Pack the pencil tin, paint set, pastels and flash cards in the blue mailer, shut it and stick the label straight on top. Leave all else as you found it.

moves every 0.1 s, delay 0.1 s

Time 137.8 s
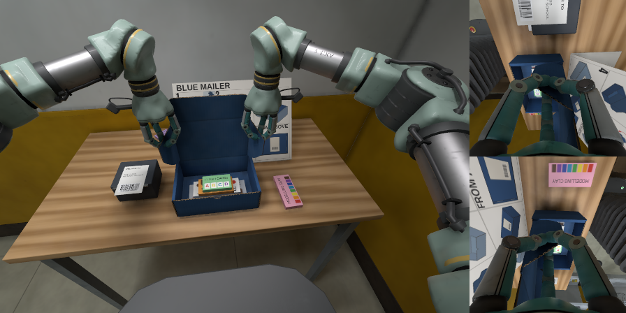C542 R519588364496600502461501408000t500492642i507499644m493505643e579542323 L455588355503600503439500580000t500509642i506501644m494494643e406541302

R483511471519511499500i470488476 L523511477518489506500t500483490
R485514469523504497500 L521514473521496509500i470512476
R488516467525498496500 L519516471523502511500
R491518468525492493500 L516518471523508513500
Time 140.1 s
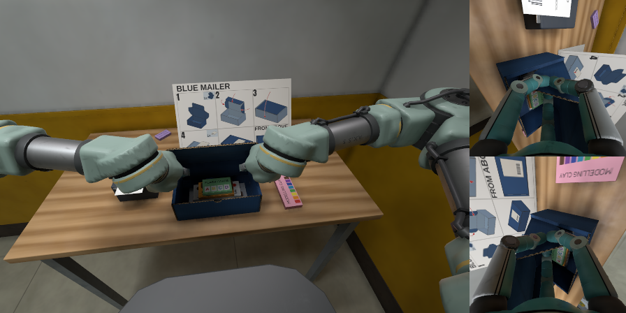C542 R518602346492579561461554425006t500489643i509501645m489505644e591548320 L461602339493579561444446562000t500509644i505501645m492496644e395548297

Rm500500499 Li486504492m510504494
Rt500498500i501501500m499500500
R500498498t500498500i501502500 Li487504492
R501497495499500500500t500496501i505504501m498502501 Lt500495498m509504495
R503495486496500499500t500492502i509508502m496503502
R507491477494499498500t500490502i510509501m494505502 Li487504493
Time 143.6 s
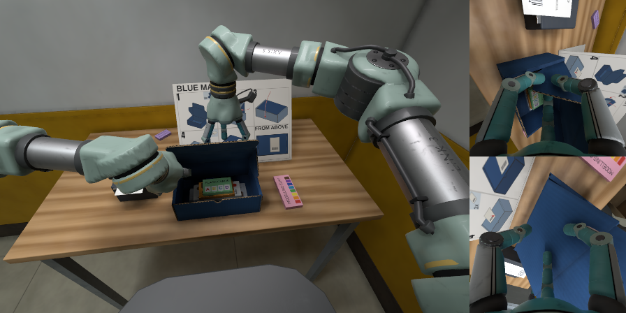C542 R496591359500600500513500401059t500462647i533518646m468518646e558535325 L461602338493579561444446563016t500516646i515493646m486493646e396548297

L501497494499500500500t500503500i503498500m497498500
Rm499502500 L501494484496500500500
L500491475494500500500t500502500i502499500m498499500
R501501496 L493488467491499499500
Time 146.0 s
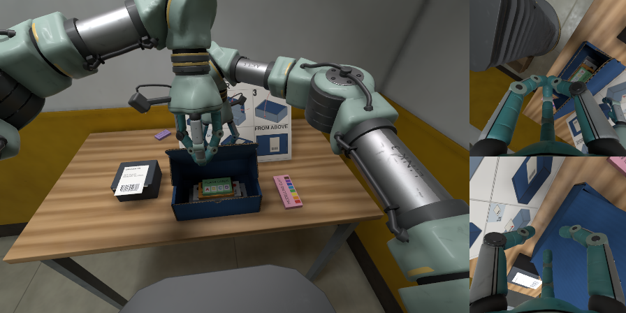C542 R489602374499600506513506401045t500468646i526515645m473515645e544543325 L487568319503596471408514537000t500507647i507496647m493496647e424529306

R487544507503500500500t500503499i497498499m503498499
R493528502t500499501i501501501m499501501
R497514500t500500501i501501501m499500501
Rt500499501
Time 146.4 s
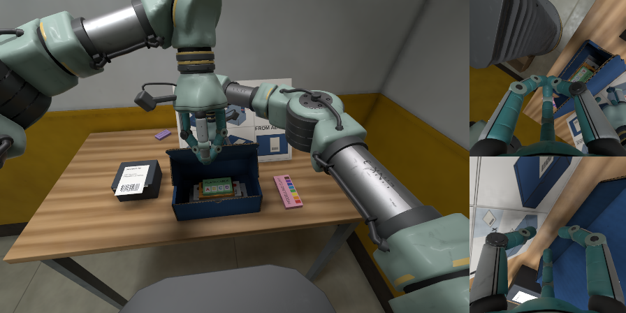C542 R485617378499600509513509401042t500470646i524514646m475515646e538553325 L489568320504596471408515537000t500507647i507496647m493496647e426529307

hold
hold
Li494503497m506503497
R501499497 L500501499t500495498
R501501495 L501509497499500500500
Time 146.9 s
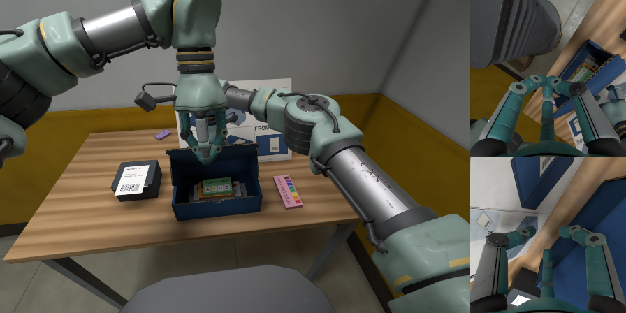C542 R484618378499599510513510401045t500469647i526515647m473515647e538554325 L489568320504596471408515537000t500507647i506496647m493496647e426529307

R502502493 L501519496498500500500
R503503493500501501500 L501533494496500500500
R503502493 L501544494496500499500
L501549494496500499500
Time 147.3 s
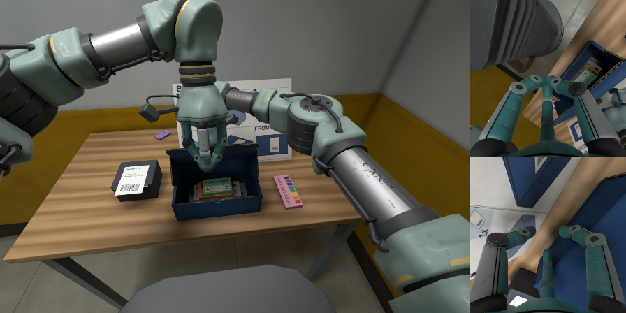C542 R485620377499599510513510401045t500469647i526515647m473515647e540554326 L489576319504595468408516536000t500506647i506496647m493496647e425536308

L501547494
Rm501501500 L501540490
L501532485
Ri501502500 L502526481m505503497
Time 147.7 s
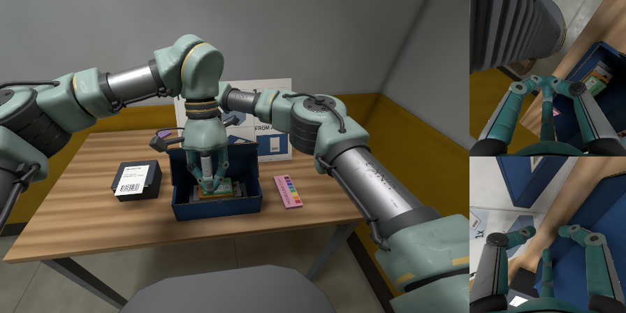C542 R485620376498599510512510401044t500469647i526514647m473514647e541554326 L489589317505594466408518536000t500506647i506496647m493496647e423544309

Rm501502500 L503523479
L503522480i495503497
L503522483
L502522487t500496498
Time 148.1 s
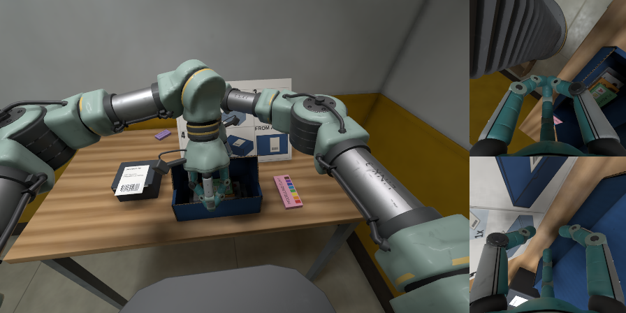C542 R485620376498599510512510401045t500469647i526514647m474515647e541554326 L490596311505594467408517536000t500506647i506496647m493496647e422552310

Ri500502500 L501523490t500496497
Rm500502500 L501527495498500500500
Ri500503500 L500532501497500500500
Rm500503500 L499537508495499500500t500492496i490506494m510506494
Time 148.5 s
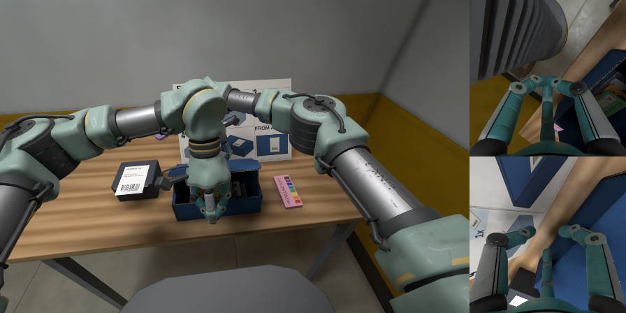C542 R485620377498599511512511401044t500469647i526513646m474513646e541554326 L490603308505594467409517537000t500507647i506496647m493496647e421557310

L498540515494499500500t500482489i478513483m522513483
Ri501507501m500506501 L497539520493499500500t500474482i469518471m531518471
Ri501508501m500507501 L497534522493499500500t500474482i469518471m531518471
Rm500507500 L497526519494499500500t500474482i469519472m531518472
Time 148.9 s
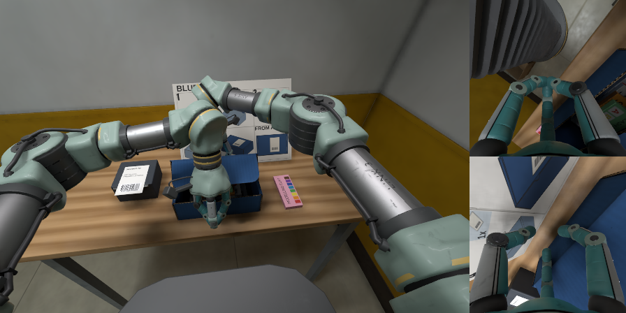C542 R485619377498599510512510401043t500469647i526513646m474513646e540554326 L490615312505593464409518536000t500505646i505496646m495496646e421564310

Ri501507501 L498516514
L499503504498500500500
Ri501506500 L501490493500500500500
Rm499505501 L502477485504500500500
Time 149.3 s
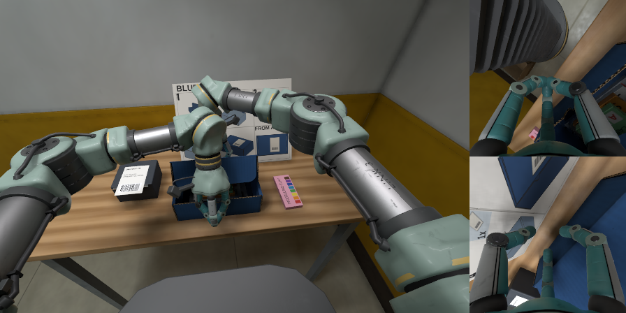C542 R485619377499599510512510401045t500469647i527516647m475515646e541554326 L489619316505592462408519535000t500505646i505496646m495496646e422566310

L502466481508500501500t500476483i470518473m530518473
Ri500504501 L502460482512500501500t500482488i477513481m523513481
Ri500503501 L502458485513500502500t500497496i492504494m508504494
Ri499501500m498501500 L501460489513500502500t500509500i506496500m494496500
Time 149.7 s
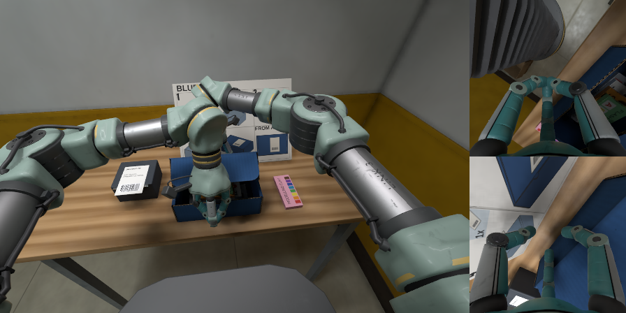C542 R485620376498600510512510401048t500469647i527519647m474519647e541554326 L490609311504596472408514537000t500506646i505496646m494496646e420560310

Ri499500500 L501462493512500502500i506496501m494496501e500473500
Ri499499500m499499500 L500463497511500501500t500510501i509494501m492495501e500474499
Ri499498500 L500464501509500501500i507496501m493496501e502473499
Rm500498500 L499464503508500501500t500505500i506497500m494497500e501472498
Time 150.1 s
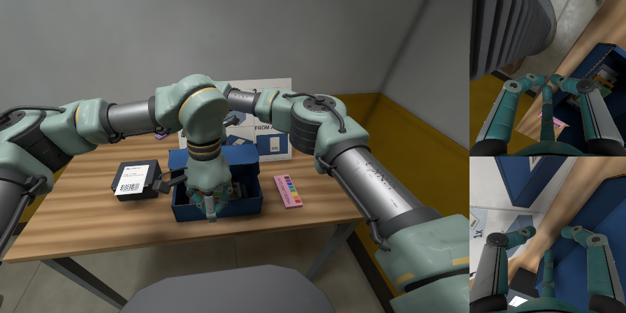C542 R485619376498599510512510401048t500469647i526518647m473518647e541554326 L490598310502599483408509538014t500516646i512492647m488492647e420553310

Ri500498500m501498500 L498465505507500501500t500505500i505498500m495497500
Ri500498500m501498500 L496465507507500501500m496498500
L494464509507500501500t500505500i505498500m495498500
L492465512507500501500
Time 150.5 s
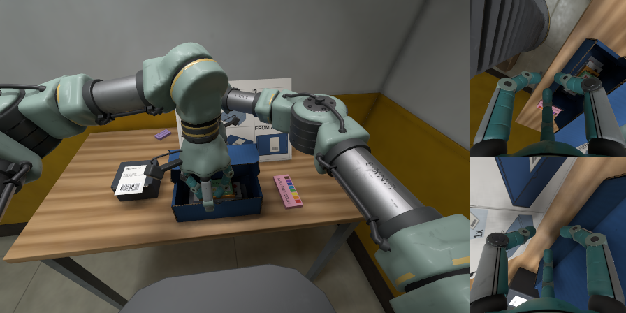C542 R485620376498599510512510401046t500469647i526516647m474516647e541554326 L489586312501600492408504539027t500522646i519489647m481489647e420542308

L490466514506500501500t500504501i504498500m496498500
L488469518506500501500t500503501
L487473521506500501500t500505500i504498500m496498500
L486479526507500501500t500504500
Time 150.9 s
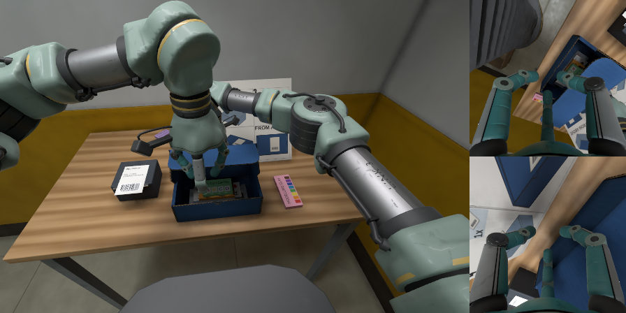C542 R485619376498599510512510401045t500469647i526516647m474516647e541554326 L486578317500600498408501539035t500526647i522487647m478487647e419535306

L485483531507500501500t500503500i503498500m497498500
L483488536507500501500t500504500i504498500m496498500
L483492539507500501500i504498500m496498500
L482494541507500501500t500505500i504497500m495498500
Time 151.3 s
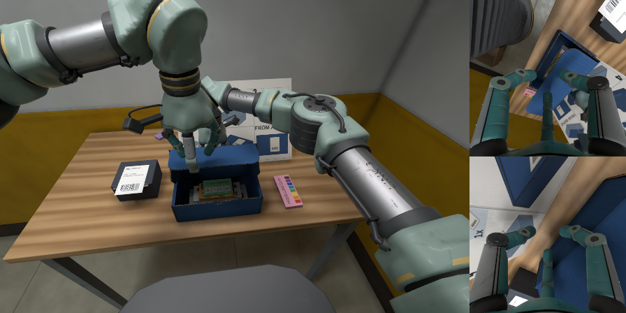C542 R485619376498599510512510401045t500469647i526516647m474516647e541554326 L481573327500600505408498539045t500531647i526485647m474485647e416529304

L482495541507500501500i503498500m497498500
L484496536507500501500t500504500i503498500m497498500
L488497528t500502500
L493498518504500501500
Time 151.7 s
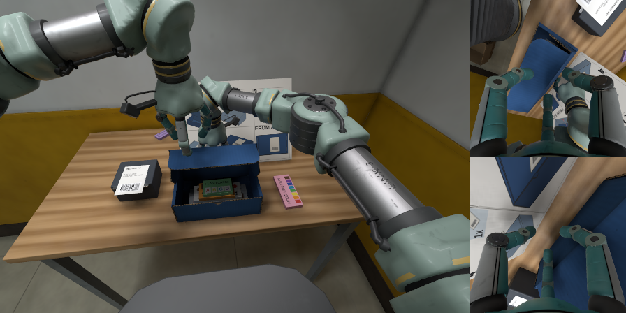C542 R485620376498599510512510401045t500469647i526516647m474516647e541554326 L476572340499599511408495539054t500536647i530482647m470482647e415527302

hold
hold
hold
hold
hold
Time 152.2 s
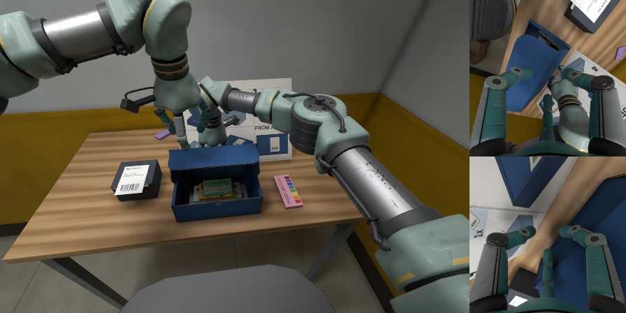C542 R485619376498599510512510401045t500469647i526516647m474516647e541554326 L474572344498599514408493538056t500536647i531482647m469482647e415527302

hold
hold
R502499499
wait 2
R502499497 L501499499501500500500t500501500i501499500m499499500
R502498495 L503500500t500504500i504498500m497498500
R502498494 L505501501503500500500m497498500
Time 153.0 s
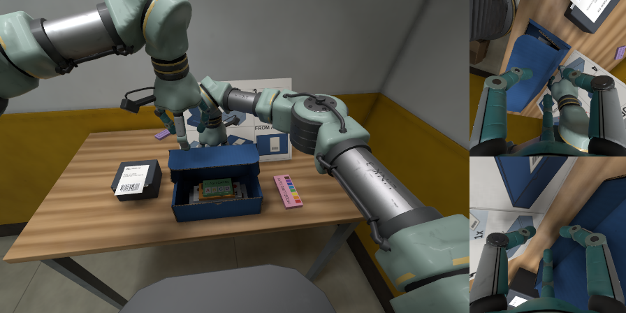C542 R485620376498599510512510401045t500469647i526516647m474516647e541554326 L474572344498599514408493538056t500536647i531482647m469482647e415527302

L507502501504500500500t500503500m497498500
L508503501505500500500t500504500i503498500m496498500
L509505502505500500500i503498500
L511508502504500501500t500504500i504498500m496498500
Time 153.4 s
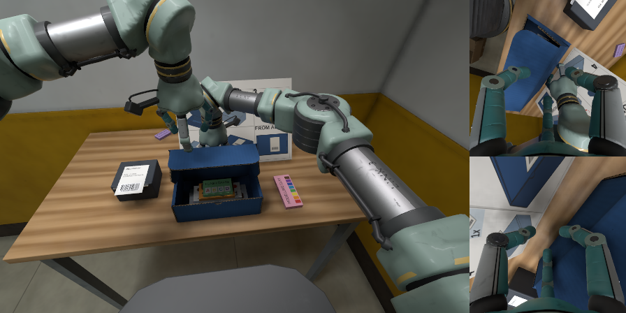C542 R486619375498599510512510401045t500469647i526515647m474515647e542554326 L476573344498598517408491538065t500541647i535480647m465480647e415528303

L511509502503500501500
hold
Ri500500499
hold
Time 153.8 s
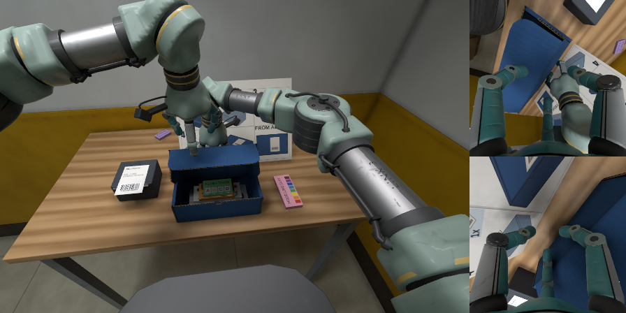C542 R486619375498599510512510401045t500469647i526515647m474515647e542554326 L479575345497598521408489538072t500544647i538478647m462478647e417529304

hold
R500499497501500499500i501501500 L498500498
L495501498501500500500
R499499497m500502500 L496508497500500500500
L500515495498500499500
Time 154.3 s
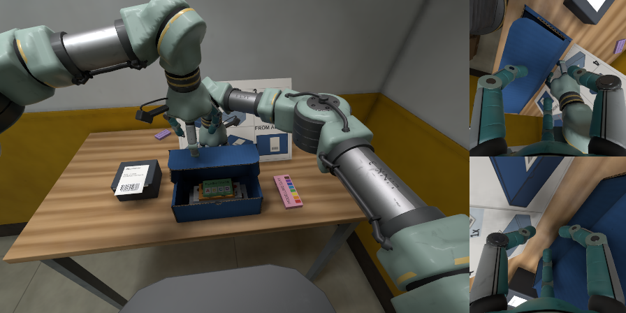C542 R486619375499599510512510401044t500469647i526514646m474514647e542554326 L478576345497598521408489538073t500544647i538478647m461478647e417530304

Ri501502501 L502523493495500499500
L503528492493500499500
L502531492491500499500
L502533492491500499500i500499500
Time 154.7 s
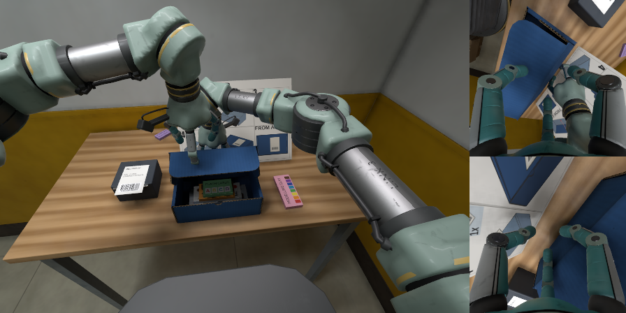C542 R485619375499599511512511401045t500469647i527515647m474515647e542554326 L478582344498598518408491538073t500544647i539478647m461478647e416534305

Rm499502500 L502534494495500499500
Ri499501500 L501534496501500500500i499499500
Rm498502500 L501532498506500501500i498499500
L501530499509500501500i496499500
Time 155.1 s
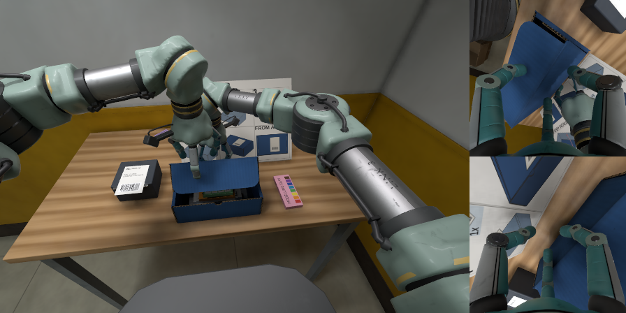C542 R485619375499599511512511401045t500469647i527515647m475515646e542554326 L479592342499599511408495539075t500544647i542477646m461478647e416541307

L501527497512499501500i495500500
L501525495514499502500i494501500
L501522491517500502500i492502500
L502519487517500502500i491502501
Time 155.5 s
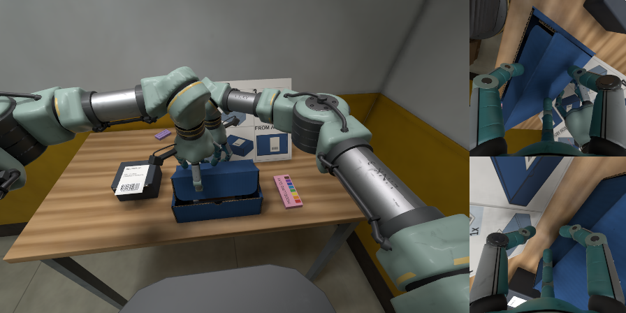C542 R485619375499599511512511401045t500469647i527515647m474515646e542554326 L479601341498598520408490538077t500544647i544475646m461478647e414547307

Ri499501500 L502515485i490504501
R501497498 L503512485505500500500i491504500
R503489500 L502510487494500499500i491504500
R507478502 L502509489485500498500i495503499m503499500
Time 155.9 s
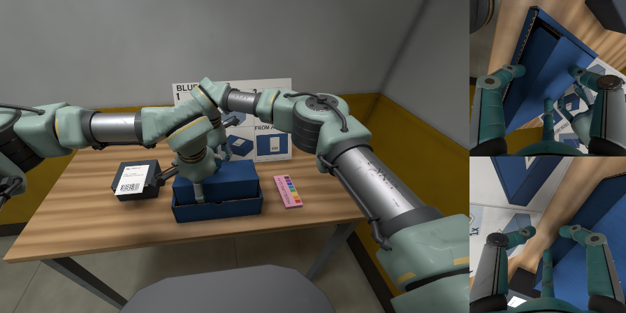C542 R485619375499599511512511401045t500469647i526515647m474515646e542554326 L479606338496594533408483536077t500546647i541476647m459479647e413550307

R519465503 L502510491478500497500t500494499i493505498m508501499
R532458500499499500500i501500500m500499501 L502512492476500497500t500493499i494505498m510503499
R548462492498500500500m500499500 L501514494477500497500t500493499i494504499m510503499
R560470484497500500500t500499500i502500500m500499500 L501514495480500498500t500492499i493504499m511504499
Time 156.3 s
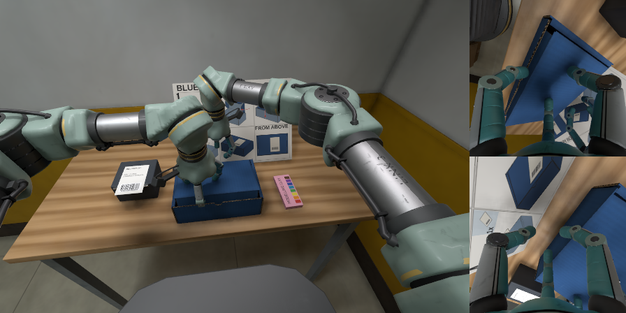C542 R490611376499599511512511401046t500469647i526516647m473517647e546548326 L480609335498599516408492538068t500542646i535479646m462480646e414553307

R568479478497500500500 L501510496486500498500t500505501i505497501m497496501
R570483475496500500500m499500500 L501503497492500499500m493494501
R570486474496500499500 L499490497498499499500t500508501i507496501m490493501
R566487475496500499500 L495479497502498499500t500503500i502499500m494495501
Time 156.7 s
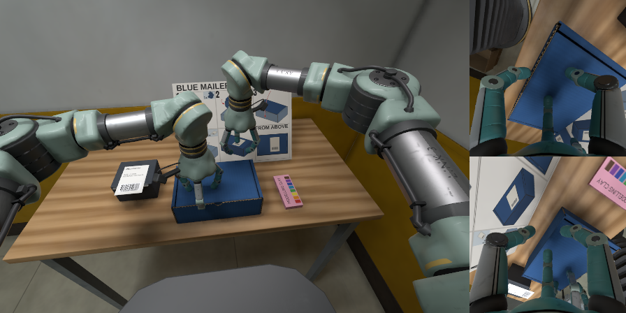C542 R508604371499600508513508401048t500468647i528516647m473516647e567542325 L480613333501600499408501539066t500541646i536479646m465480646e414556307

R552491480e547499488 L485477497506494495500m498499500
R535493485 L475482496508491491500t500497500i498501500m503502500e461508482
R518496491 L465491495510487487500t500494499i493505499m508505499
R507497495 L458498495510485484500t500497500i498502500m502502500
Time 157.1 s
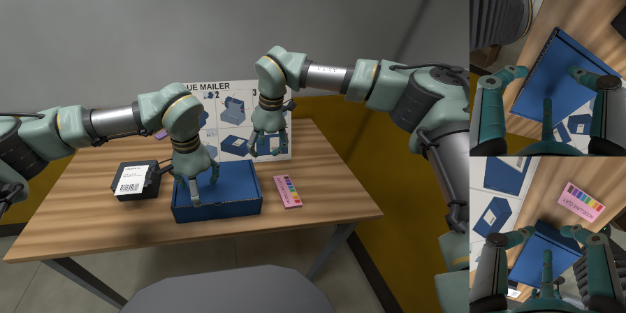C542 R527601364500600505513505401048t500468647i528516647m472516647e585541321 L475607332506600504406504533071t500543646i537478646m461477647e404556303

R502498498499500500500 L455501494510483483500t500496500i496503500m504503500
L455502494509483482500t500490498i489506497m512507497
L455503493508483482500t500498500i497501500m504502500
L456503494508484481500t500493499i491505498m509505498
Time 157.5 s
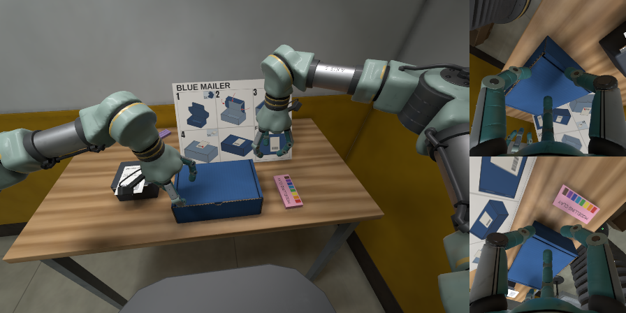C542 R528600364500600504513504401048t500468647i528516647m472516647e587540320 L465608331520597515403517519057t500537646i531482646m467481646e390563293

L455503494507484480500t500503502i504498502m497498502
L455503494506484480500t500502501i502499501m499499501
L455503494505485479500t500502501m497498501
L456503494505485479500t500499500i500500501m501500500
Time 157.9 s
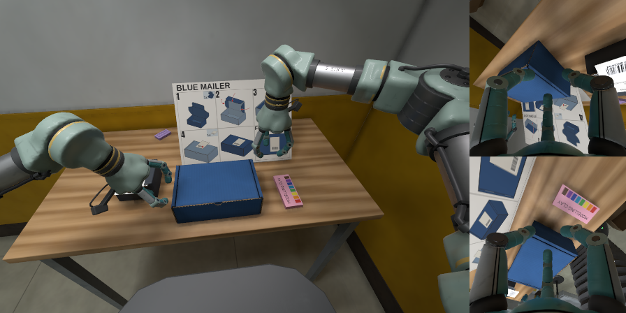C542 R528600364500600504513504401048t500468647i528516647m472516647e586540321 L451609330536589527407536505052t500536647i529483646m470483646e375573274

L456504494505486478500t500495499i495503499m506503499
L457504494504486478500t500497500i498501500m502502500
L456504495503487477500t500495499i494503499m505503499
L457503495503487477500t500490497i488507496m511507496
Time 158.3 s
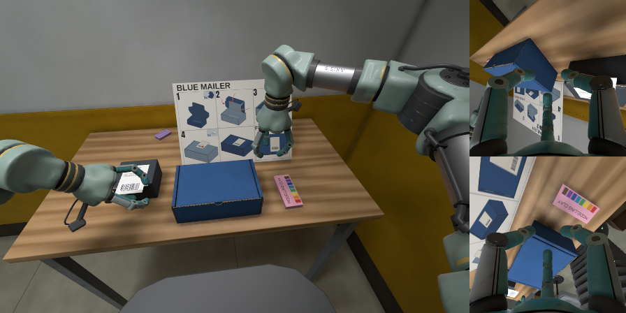C542 R528600364500600504513504401048t500468647i528516647m472516647e587540321 L438610329551577538418557493047t500532646i527485646m473484646e365578253

L456503495503488476500t500499500i498501500m502501500
L457503495502489476500t500495499i494504498m507504498
L456504495502489476500t500503502i503498502m498499502
L457504497501490476500t500500502i503498502m498499502
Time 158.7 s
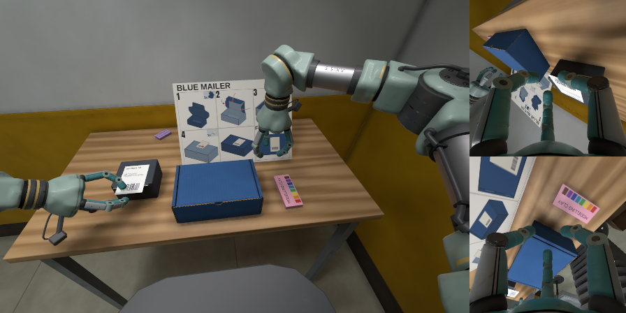C542 R528600364500600504513504401048t500468647i528516647m472516647e587540321 L424611328565560548439578485032t500526645i520489644m480489644e360575233

L460507499501490476500t500500501i499500501m500500501
L466509502500491476500i501499501m498499501
L479512506500493480500t500499500
L491513509500495485500
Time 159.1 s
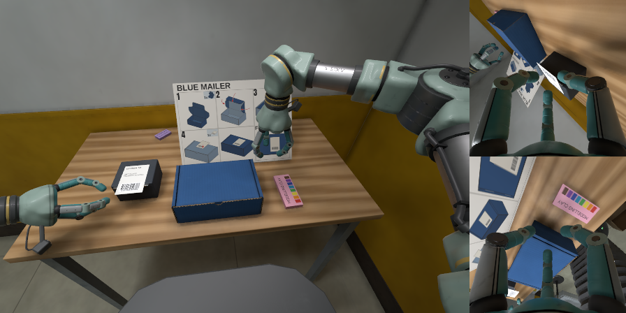C542 R528600364500600504513504401048t500468647i528516647m472516647e587541321 L413613328572544554459589481034t500527646i521488646m479488646e359575227

L499510507501498491500
Li501500500
hold
L501499499500500499500
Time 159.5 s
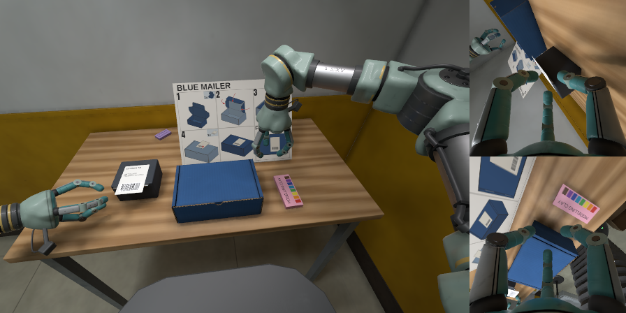C542 R528600364500600504513504401048t500468647i528516647m472516647e587541321 L410616330575534557472594480036t500526647i522487647m477487647e361582228

hold
hold
L507499504
L514499508
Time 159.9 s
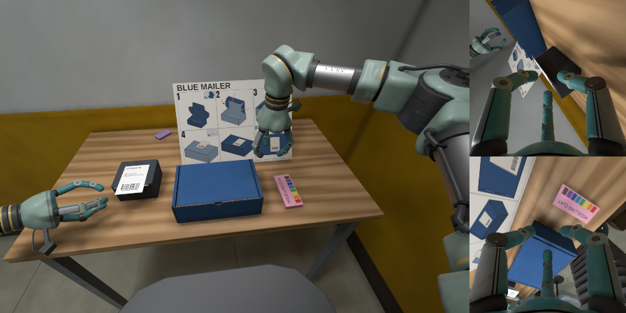C542 R528600364500600504513504401048t500468647i528516647m472516647e587541321 L410617330575534557473594480037t500526647i523487647m477487647e361582228

L522499514t500496499i495503499m505502499
L525499516t500497500i497502500m503501500
L523499515t500498499i497501499m503501499
L517500511t500495499i494503498m506504498
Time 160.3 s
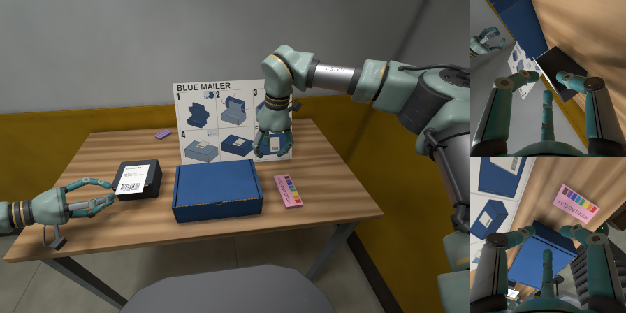C542 R528600364500600504513504401048t500468647i528516647m472516647e587541321 L415617334575534557473594479031t500524646i520488646m480488646e362585231

L510500506t500499500i499501500m501501500
Lt500497499i496503499m504503499
Lt500502501i503499501m498499501
Lt500498499i498501499m502501499
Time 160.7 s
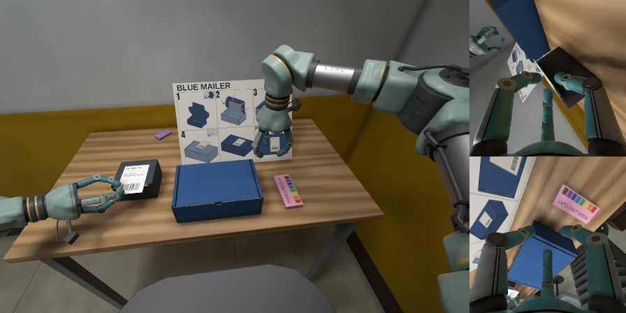C542 R528600364500600504513504401048t500468647i528516647m472516647e587540321 L419617337575534557473594479025t500521646i517490645m483490645e363587234

Lt500499501i500500501m500500501
L502499499t500499500i498501500m501501500
Lt500497499i495503498m505503498
Lt500500501i500499500m500500501
Lt500497499i497501499m503502499
Lt500501500i501499501m499499501
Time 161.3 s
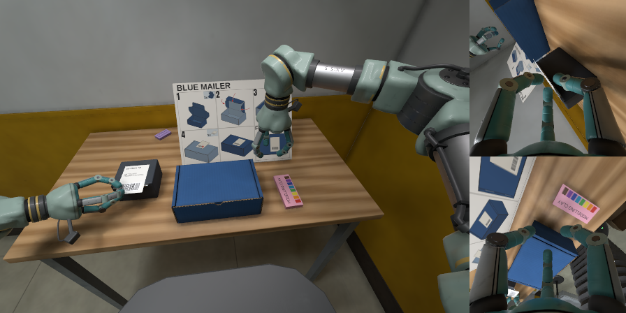C542 R528600364500600504513504401048t500468647i528516647m472516647e587540321 L420617337575534557473594479019t500519646i515491645m485492646e363587234

Lt500497499i496503499m504502498
Lt500500501i501500501m500500501
Lt500497500i497502499m504502499
Lt500502501i503498502m497498502
Lt500498499i497501499m502501499
Lt500499501i500500502m500500502
L501499500t500497501i498501501m502501501
Lt500497501
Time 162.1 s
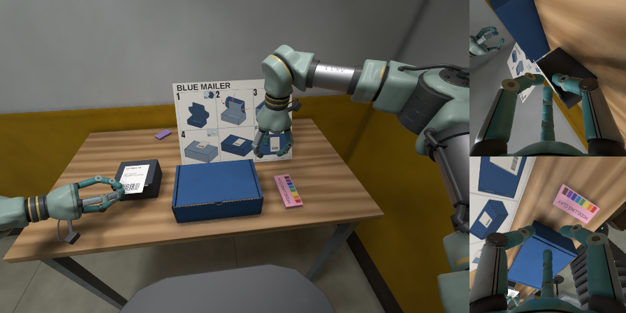C542 R528600364500600504513504401048t500468647i528516647m472516647e587540321 L420617337575534557473594479014t500516646i512493645m487493646e363587234

Lt500497499i496503498m504502498
L501499499t500499500i500501500m501500500
Lt500497500i498501500m502501500
Lt500498499i498501499m502502499
Lt500498500i498501500m501501500
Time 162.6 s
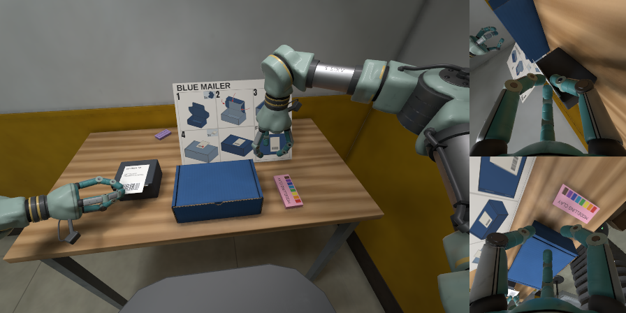C542 R528600364500600504513504401048t500468647i528516647m472516647e587540321 L420618337575534557473594479008t500512646i511494646m490494646e363587235

Lt500498499i497501499m503502499
Lt500495498i494503497m506504497
Lt500492496i491506494m510506494
hold
Li493505496
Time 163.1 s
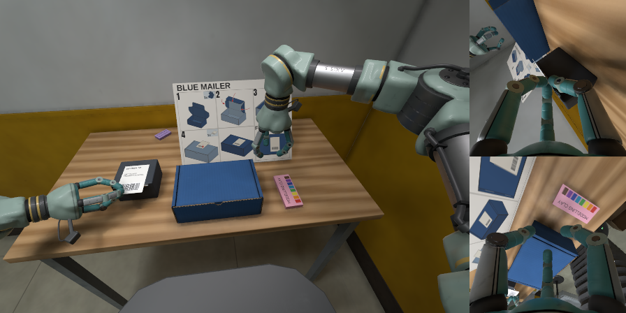C542 R528600364500600504513504401048t500468647i528516647m472516647e586540321 L420618337575533557473594480001t500509645i506496644m494494645e363587235

L500500499
hold
hold
L500495499
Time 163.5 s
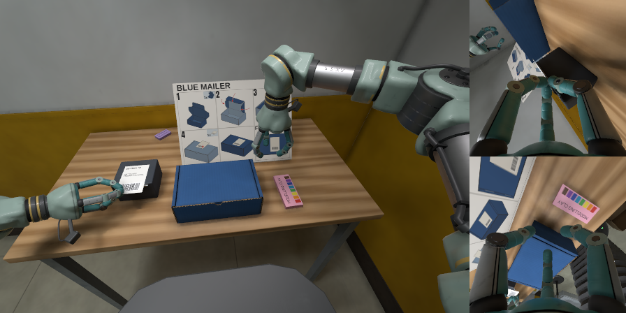C542 R528600364500600504513504401048t500468647i528516647m472516647e586540321 L420618337575533557474594480000t500509645i506496644m494494645e363588235

L500489500
L500479502
L500469504
L499459504
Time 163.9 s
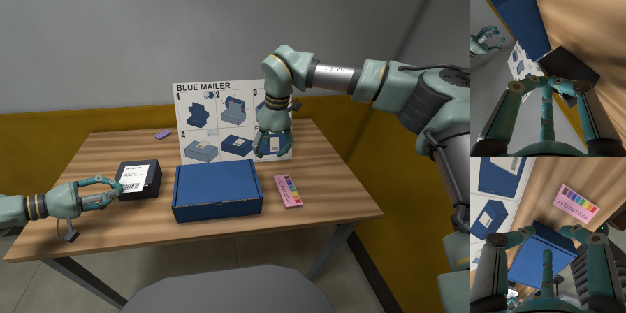C542 R528600364500600504513504401048t500468647i528516647m472516647e586540321 L420615337575534557473594479000t500509645i506496644m494496645e363586235

L499452505
L500454503
L501461502
L501474500
